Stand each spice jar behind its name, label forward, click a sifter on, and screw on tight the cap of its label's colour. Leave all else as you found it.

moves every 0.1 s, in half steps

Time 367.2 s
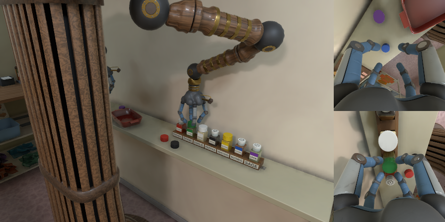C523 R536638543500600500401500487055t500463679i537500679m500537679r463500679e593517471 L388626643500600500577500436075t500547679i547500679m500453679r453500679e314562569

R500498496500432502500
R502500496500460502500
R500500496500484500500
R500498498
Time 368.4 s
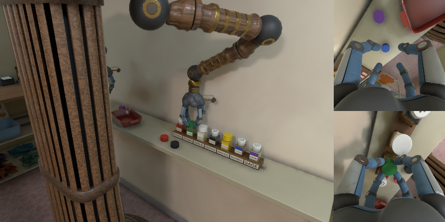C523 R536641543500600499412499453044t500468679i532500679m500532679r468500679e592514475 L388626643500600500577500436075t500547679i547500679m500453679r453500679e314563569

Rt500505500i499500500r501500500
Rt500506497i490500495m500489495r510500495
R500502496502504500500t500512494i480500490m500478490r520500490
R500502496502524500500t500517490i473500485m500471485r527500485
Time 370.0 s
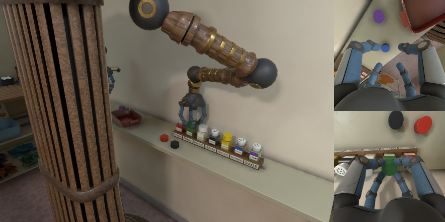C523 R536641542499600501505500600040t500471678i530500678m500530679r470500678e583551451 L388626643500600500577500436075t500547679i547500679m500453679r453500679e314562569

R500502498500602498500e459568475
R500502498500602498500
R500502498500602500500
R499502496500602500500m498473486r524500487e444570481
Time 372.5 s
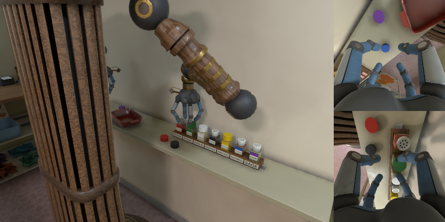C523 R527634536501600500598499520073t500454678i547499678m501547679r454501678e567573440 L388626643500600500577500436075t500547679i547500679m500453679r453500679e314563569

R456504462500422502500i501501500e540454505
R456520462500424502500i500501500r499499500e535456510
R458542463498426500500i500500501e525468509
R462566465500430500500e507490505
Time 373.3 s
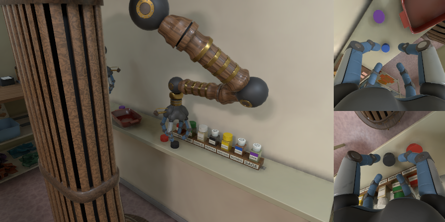C523 R512652524500600500543499590075t500452678i547500679m500547679r452500679e575564443 L388626643500600500577500436075t500547679i547500679m500453679r453500679e314563569

hold
hold
hold
R500500498
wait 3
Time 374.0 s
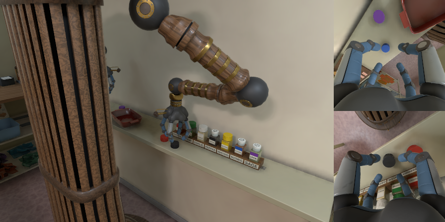C523 R512652524500600500542500591075t500452678i547500679m500547679r452500679e575564443 L388626643500600500577500436075t500547679i547500679m500453679r453500679e314563569

R500506496t500504500i495500499m500496500r504500500
R500512496i495500499
R499520496t500504500i495500500m500496500r504500500
R498528498t500504500i496500500m500496500r504500500
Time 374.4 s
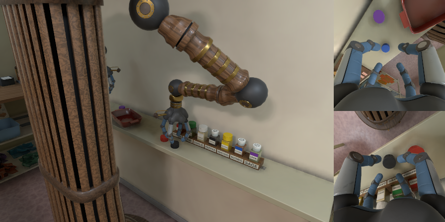C523 R512655523500600500542500591068t500456678i543500678m500544679r456500679e575565442 L388626643500600500577500436075t500547679i547500679m500453679r453500679e314563569

R498530498t500504500i496500500m500496500r504500500
R500528498t500504500i496500500m500496500r504500500
R500522496t500504500i496500500m500496500r504500500
R500516496t500504500i496500500m500496500r504500500
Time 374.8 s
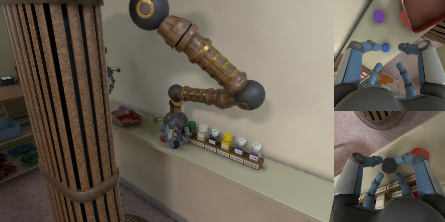C523 R511662523500600500542500591058t500462678i538500679m500539679r461500679e573567442 L388626643500600500577500436075t500547679i547500679m500453679r453500679e314563569

Rt500504500i496500500m500496500r504500500
R500500498t500504500i496500500m500496500r504500500
Rt500504500i496500500m500496500r504500500
Rt500504500i496500500m500496500r504500500
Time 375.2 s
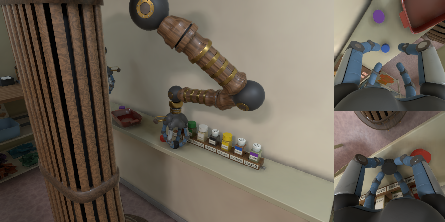C523 R511663523500600500542500591048t500467678i534500679m500534679r465500679e573567442 L388626643500600500577500436075t500547679i547500679m500453679r453500679e314563569

Rt500504500i496500500m500496500r504500500
Rt500504500i496500500m500495500r504500500
Rt500501500i499500500m500499500r501500500
Rt500505497i491500496m500491496r508500496
Rt500510495i484500492m500483492r516500492
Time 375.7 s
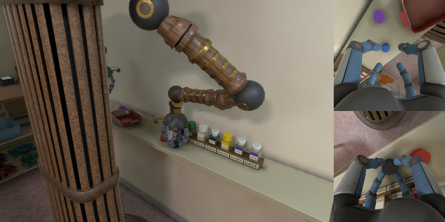C523 R511663523500600500542500591043t500469679i531500679m500532679r468500679e573567442 L388626643500600500577500436075t500547679i547500679m500453679r453500679e314563569

Rt500513493i480500489m500479489r520500490
Ri481501490
R500492498m500481491
R502482496500496500500i482501492
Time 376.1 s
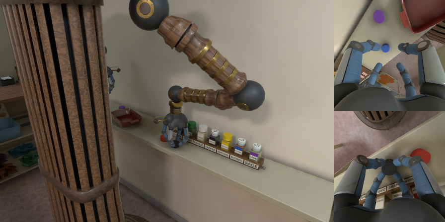C523 R511662523500600500542500591040t500470678i529500678m500530678r469500678e573567442 L388626643500600500577500436075t500547679i547500679m500453679r453500679e314563569

R511458495500484500500
R521436497500470500500
R531422496500452500500
R539418495500436500500e563392526
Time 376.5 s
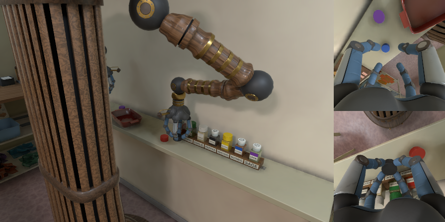C523 R516649523500600501520499598040t500470678i530500678m500530678r469500678e581556444 L388626643500600500577500436075t500547679i547500679m500453679r453500679e314563569

R543418493500428500500
R547422494500428500500
R547442494498428502500
R545464494498426502500
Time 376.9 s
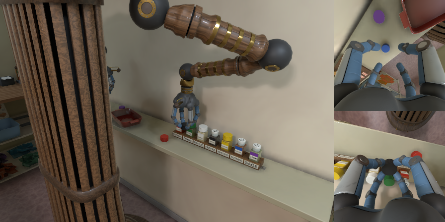C523 R526633522500600501465499594040t500470678i530500678m500530678r469500678e592529449 L388626643500600500577500436075t500547679i547500679m500453679r453500679e314562569

R545482494500426500500
R547494494500428500500
R547500494500428500500e512424518
R547500494500428500500e510424519
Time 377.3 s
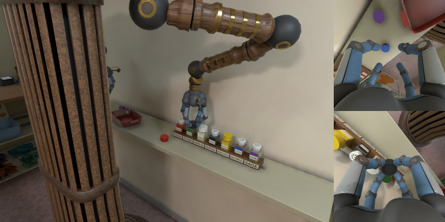C523 R536631521500600500420500560040t500470678i530500678m500530678r469500678e596511451 L388626643500600500577500436075t500547679i547500679m500453679r453500679e314562569

R545498494500428500500e505428521
R545498494500426500500e502436520
R545498494500426500500e500440516
R545498492500428500500e498442520
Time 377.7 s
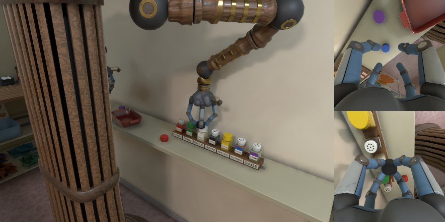C523 R546631520499600500400499507040t500470678i530500678m500530678r469500678e597496455 L388626643500600500577500436075t500547679i547500679m500453679r453500679e314562569

R547500494500428500500
R545500494500426500500i482500492m502481491
R547498494500426500500
R545498494500428500500
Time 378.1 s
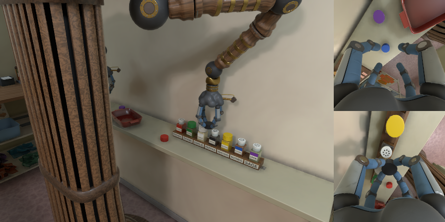C523 R557631519500600499412499452040t500470678i530499678m500530678r469500678e596485460 L388626643500600500577500436075t500547679i547500679m500453679r453500679e314562569

R541500495500436500500e498486498
R533500494500446500500e506512468
R523500493500466500500e506520468
R511500495502484500500e502518482
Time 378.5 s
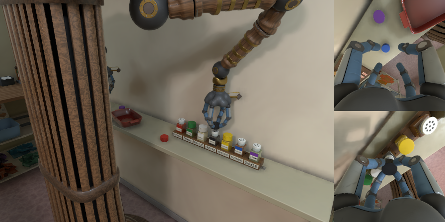C523 R564631519499600499438499421040t500470678i530499678m501530678r470500678e596484456 L388626643500600500577500436075t500547679i547500679m500453679r453500679e314562569

R502502496502494498500e501514494
R500500498500498498500e500508502
hold
Ri481501491m500481491r518499491
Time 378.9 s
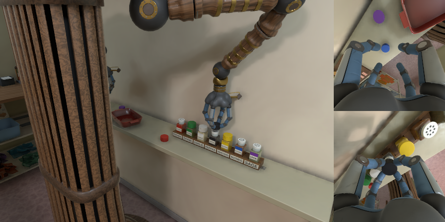C523 R565631519500600499441500419040t500470678i530499678m501530678r470500678e596486454 L388626643500600500577500436075t500547679i547500679m500453679r453500679e314563569

hold
hold
R499498496
hold
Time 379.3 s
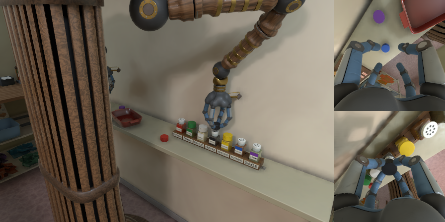C523 R565631519500600499441500419040t500470678i530499678m500530678r470500678e596485454 L388626643500600500577500436075t500547679i547500679m500453679r453500679e314563569

hold
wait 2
R499500496
hold
hold
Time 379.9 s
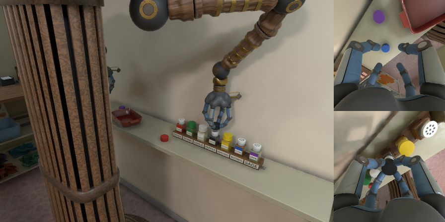C523 R564631518500600499441500420040t500470678i530499678m500530678r470500678e596485454 L388626643500600500577500436075t500547679i547500679m500453679r453500679e314563569

hold
R500504498e503512494
R500512498e503532488
R500520498e505548478
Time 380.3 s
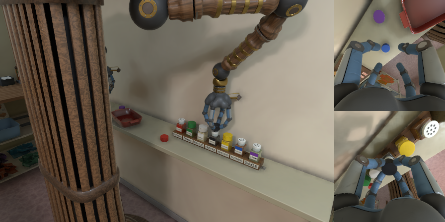C523 R564633518500600499441499420040t500470678i530499678m500530678r470500678e597488452 L388626643500600500577500436075t500547679i547500679m500453679r453500679e314562569

R500526498e505558474
R500528498e502548484
R500526498e500530502
R498520498
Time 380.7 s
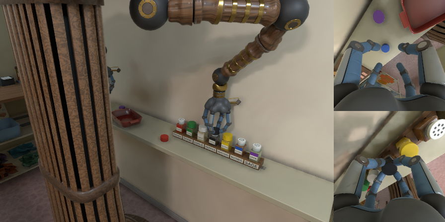C523 R565639519500600499441499420040t500470678i530499678m500530678r470500678e597498449 L388626643500600500577500436075t500547679i547500679m500453679r453500679e314563569

R500512500500504500500r518498492
R500506498500524500500
R499502496502548500500
R499504496502574500500
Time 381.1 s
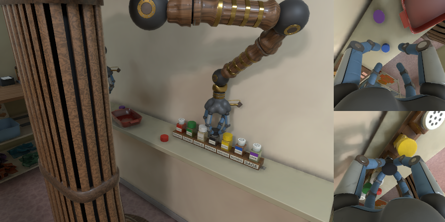C523 R564640519500600500422500438040t500471678i530499678m500530678r470500678e597502446 L388626643500600500577500436075t500547679i547500679m500453679r453500679e314563569

R500504498500594500500
R500502498500602500500
R500504498500604500500e491554461
R498504498500604500500
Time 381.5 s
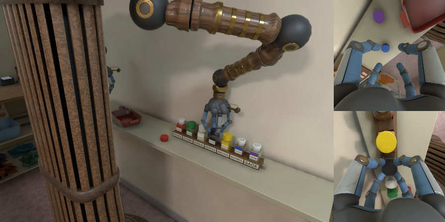C523 R565640519499600500401499510040t500471678i530499678m500530678r470500678e596513436 L388626643500600500577500436075t500547679i547500679m500453679r453500679e314562569

R500504496500604500500
R500502496500604500500
R499504496500602500500
R499504496500602500500e477560471
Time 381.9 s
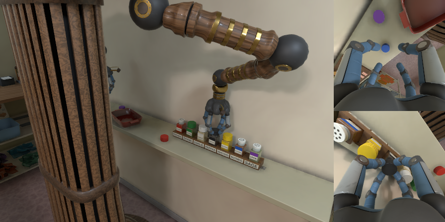C523 R564640519499600501437499578040t500471678i530499678m500530678r470500678e591527427 L388626643500600500577500436075t500547679i547500679m500453679r453500679e314562569

R500504496498604500500
R500504498498604500500
R498504498500604500500
R499504496500604500500
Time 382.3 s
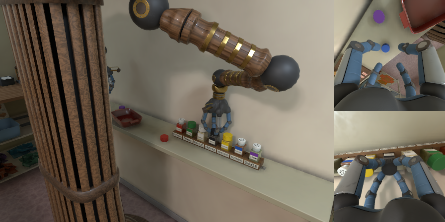C523 R564641519500600501512500599040t500470678i530499678m500530678r470500678e585542420 L388626643500600500577500436075t500547679i547500679m500453679r453500679e314562569

R500504496500602500500
R500504498500602498500e458568485
R498504498500604498500
R500504498500604500500
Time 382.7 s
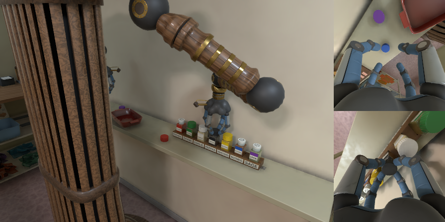C523 R564641519500600501579499561040t500470678i530499678m500530678r470500678e575557415 L388626643500600500577500436075t500547679i547500679m500453679r453500679e314563569

R500504498500604500500e444572495
R500504498500604500500
R500504498500600500500
R500504496500584500500
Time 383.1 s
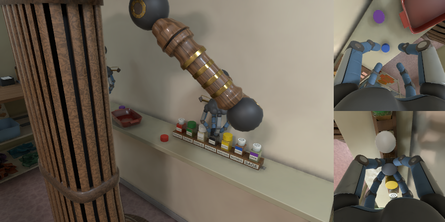C523 R564641519500600500599500490040t500470678i530499678m500530678r470499678e561573414 L388626643500600500577500436075t500547679i547500679m500453679r453500679e314563569

R500504496500562498500e461540507
R500502498500534498500
hold
hold
